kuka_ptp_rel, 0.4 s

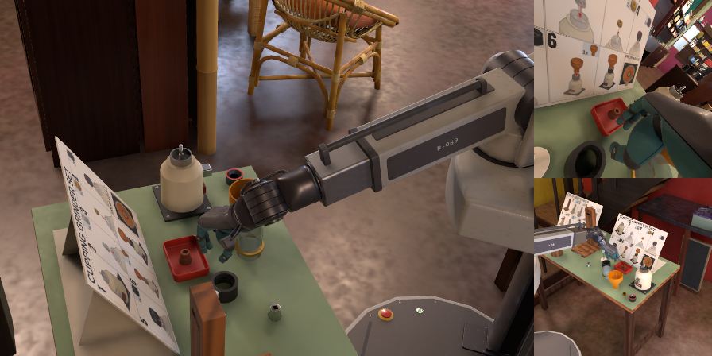R joints -39 75 80 -38 -61 77, 578 315 82, 1 0 -100, 92 -39 1, 30, tips 15 25 122, 24 70 123, 6 70 123, -8 31 78, -18 32 70. Torso joints 708. Camera 229 1256 1132, 19 -74 -64, -95 -30 6

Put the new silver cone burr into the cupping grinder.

PTP_REL {A1 -9.82, A2 -0.59, A3 -21.0, A4 -0.47, A5 -13.33, A6 19.05}
